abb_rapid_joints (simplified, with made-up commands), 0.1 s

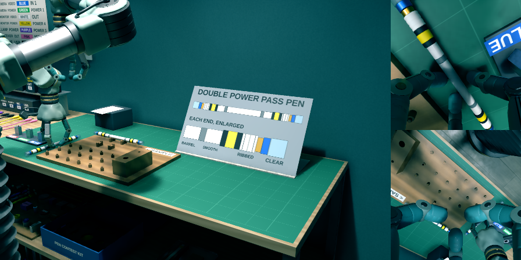R joints 111 29 -82 103 -113 128 113, 440 -111 272, 1 1 -100, -16 99 1, 24, tips 0 -20 133, 17 10 133, -17 10 132. L joints 107 17 -131 91 127 -65 -11, 530 113 14, 0 0 -100, 1 100 0, 27, tips 0 24 146, 17 -11 145, -17 -11 145. Torso joints 290. Base. Camera -281 -974 446, 82 50 -29, 52 -85 0
T_ROB_R: MoveAbsJ [111.2,29.2,-82.4,103.4,-113.4,127.6,113.2], v10, fine, tool0;
T_ROB_R: g_MoveTo 23.9;
T_ROB_R: Set_thumb [0.0,-19.9,132.8];
T_ROB_R: Set_index [17.3,9.9,132.8];
T_ROB_R: Set_middle [-17.5,9.7,132.4];
T_ROB_L: MoveAbsJ [107.2,17.4,-130.9,90.6,126.7,-65.4,-11.2], v10, fine, tool0;
T_ROB_L: g_MoveTo 26.9;
T_ROB_L: Set_thumb [0.0,24.0,145.9];
T_ROB_L: Set_index [16.8,-11.1,144.9];
T_ROB_L: Set_middle [-17.1,-11.0,144.9];
Set_torso [290.0];
Set_base [0.0,0.0,0.0];

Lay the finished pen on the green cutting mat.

T_ROB_R: g_MoveTo 23.7;
T_ROB_R: Set_thumb [0.0,-19.8,132.8];
T_ROB_R: Set_index [17.3,9.8,132.9];
T_ROB_R: Set_middle [-17.7,10.2,132.4];
T_ROB_L: MoveAbsJ [107.1,17.5,-130.9,90.6,126.6,-65.3,-11.2], v10, fine, tool0;
T_ROB_L: g_MoveTo 34.7;
T_ROB_L: Set_thumb [0.0,29.2,146.0];
T_ROB_L: Set_index [20.5,-11.8,146.0];
T_ROB_L: Set_middle [-20.5,-12.6,146.1];
